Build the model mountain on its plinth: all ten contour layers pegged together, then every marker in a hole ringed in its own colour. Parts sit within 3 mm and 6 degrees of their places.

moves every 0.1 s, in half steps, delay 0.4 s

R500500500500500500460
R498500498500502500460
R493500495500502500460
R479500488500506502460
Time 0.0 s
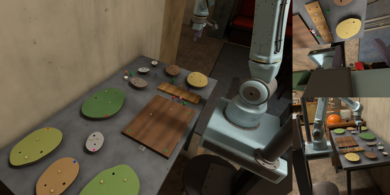C540 R571591489500600500552499586072e602505421

R460500477502514502469
R438500463504522502500
R415500450504530504500
R402500440504536504500
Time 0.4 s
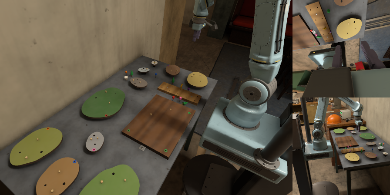C540 R570591488500600500553499585038e602505420

R398500438504538504500
R396500438506538505500
R393502435506538505500
R395508436506538505500
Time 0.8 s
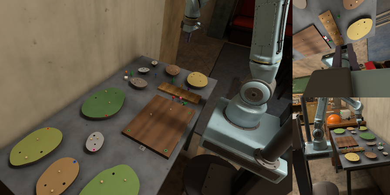C540 R555591479498600503568499573014e600505417

R396516438506538505500
R394534437506538503500
R392554437506540503500
R394572437508540503500
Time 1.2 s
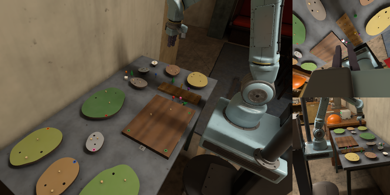C540 R531592465496600508586499550014e592506413

R398582438508538503500
R396588438506538501500
R394592437506538501500
R396590438508538501500
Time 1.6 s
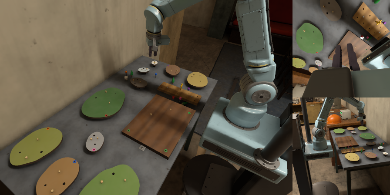C540 R507601451497599514597499523014e576512410

R396590438508540501500
R404588443506536501500
R413586450506532499500
R434574462504524498500
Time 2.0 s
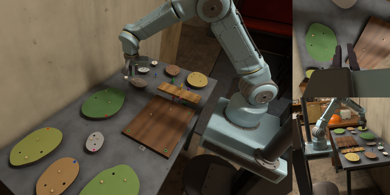C540 R485620437502598520600499494014e553527402

R456558477502516500500
R477536489
R490518497500502500500
R498508502
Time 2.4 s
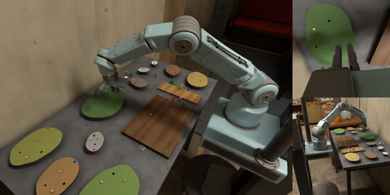C540 R465639424509597524595499469014e533551392

hold
hold
hold
hold
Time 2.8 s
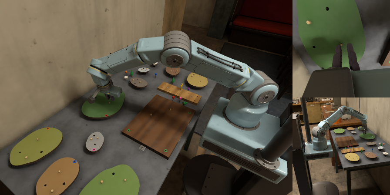C540 R460646422510597524593499464014e527562390

R498502502
R496504502
R494510501502500502500
R494518501
R496522502
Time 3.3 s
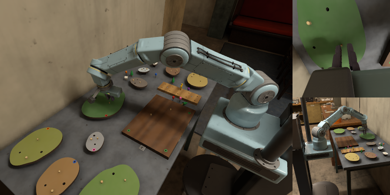C540 R460647422510597524593500464014e527562391

R498522502
R500516500
R500510498
hold
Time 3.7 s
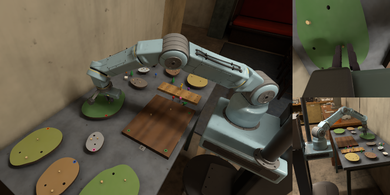C540 R459650422509596525593501464014e526564391

hold
R500500500
hold
hold
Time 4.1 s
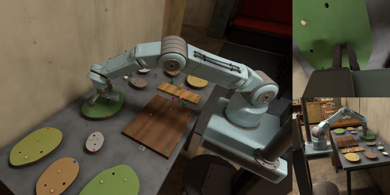C540 R459653422509596525593501464014e525567391

R500500500500500500486
hold
hold
hold
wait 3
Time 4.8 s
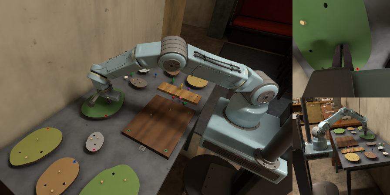C540 R459653422509596525593501464006e525567391

hold
R500492500
R500482500
R506470499
R513466495500500500500
R532474488
R553488480500502500500
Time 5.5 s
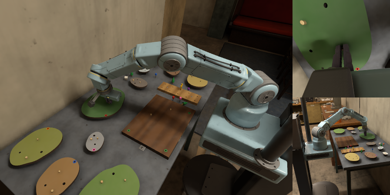C540 R459652422509596525593501464005e526566391

R574496472
R588498468500502500500
R597498465500504500500
R599498465
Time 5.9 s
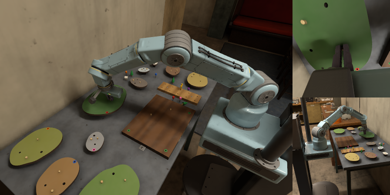C540 R462647421509596525593500464005e528560389

R601500463502504498500
R601498463
R601498463500502500500
R601498463500504500500
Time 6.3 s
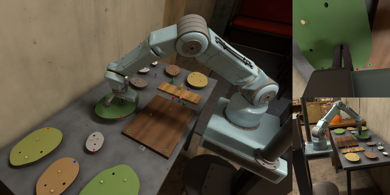C540 R481646414509597524593501462005e537546382

R599500463
R599500463500502500500
R588498470500502500500
R573500474500504500500
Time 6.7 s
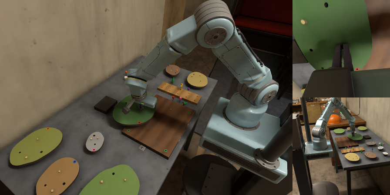C540 R503646406509596525592501460005e548534375

R553504480
R534506488
R515508494
R504510498
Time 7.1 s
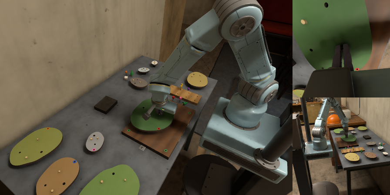C540 R524646399509597524591502458005e559527369

R500508500
hold
hold
hold
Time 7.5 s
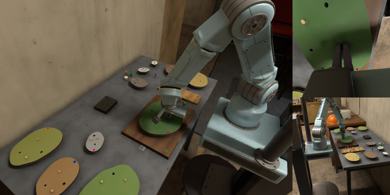C540 R532648395510597524590502457005e562526366

hold
R498502500
R498504500502498502500
R498504502
R498504502502498504500
R498506502
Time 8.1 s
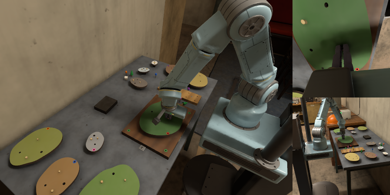C540 R532649395510597524590501457005e561526366

R500506500
R498504500
hold
R500500498
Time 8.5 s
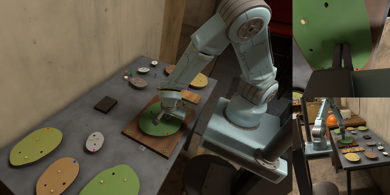C540 R531650396508596525591503458005e560527365

hold
R502500500
hold
R500502500
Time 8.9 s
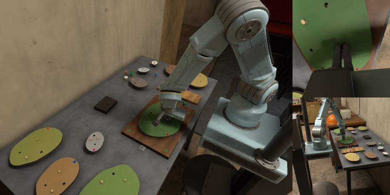C540 R531651396508596525591504458005e559528365

hold
R500504500
R500504500
R500504500
hold
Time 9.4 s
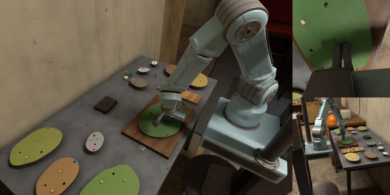C540 R531652396508596525591504458005e559528365

hold
R498502502500500500510
R498500502500500500508
hold
hold
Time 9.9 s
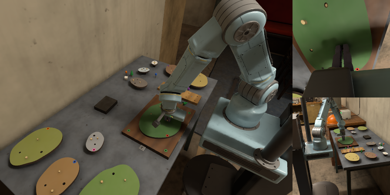C540 R531653396508596525591504458005e558529365

hold
hold
hold
R498492500500500500503
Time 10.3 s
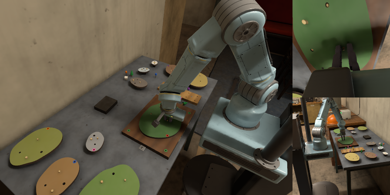C540 R531653396508596525591504458014e558529365

R494482497
R487470488
R477466473
R459478453
R443494435
R431500420
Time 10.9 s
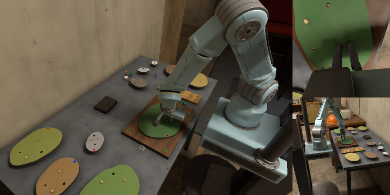C540 R531651396508596525591504458017e559528365

R426500409498502500500
R422502406496508502500
R420502406494514503500
R421502402490518503500
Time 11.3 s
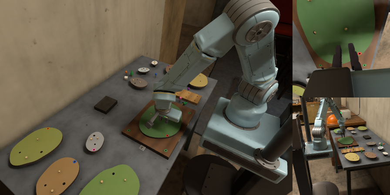C540 R522646386508596525591504458017e562528360

R422502404487522505500
R420502404487526507500
R418500404485526508500
R418500406487526509500
